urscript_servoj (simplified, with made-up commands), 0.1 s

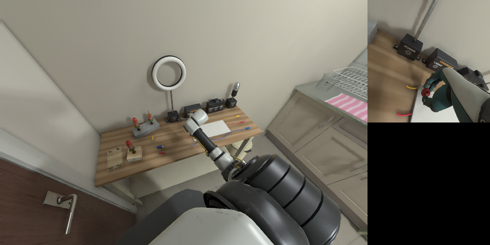R joints 6 25 95 5 -69 35, 471 -423 47, 1 1 -100, 86 -51 0, 17, tips 14 30 124, 25 62 126, 6 62 125, -9 40 59, -21 40 54. Torso joints 455. Base. Head -36 47. Camera 55 -52 697, 55 -39 -74, -59 -81 0
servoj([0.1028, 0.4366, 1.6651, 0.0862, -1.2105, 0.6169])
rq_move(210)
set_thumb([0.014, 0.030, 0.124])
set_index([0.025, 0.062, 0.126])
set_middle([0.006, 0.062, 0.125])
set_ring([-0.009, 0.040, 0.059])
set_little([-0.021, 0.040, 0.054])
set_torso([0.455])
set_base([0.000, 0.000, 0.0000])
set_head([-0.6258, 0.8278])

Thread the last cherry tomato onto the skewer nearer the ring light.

servoj([0.1885, 0.3628, 1.6849, 0.0241, -1.3144, 0.5883])
rq_move(248)
set_thumb([0.017, 0.043, 0.120])
set_index([0.023, 0.055, 0.124])
set_middle([0.006, 0.058, 0.123])
set_ring([-0.010, 0.040, 0.058])
set_little([-0.021, 0.040, 0.053])
set_base([0.000, 0.000, -0.0004])
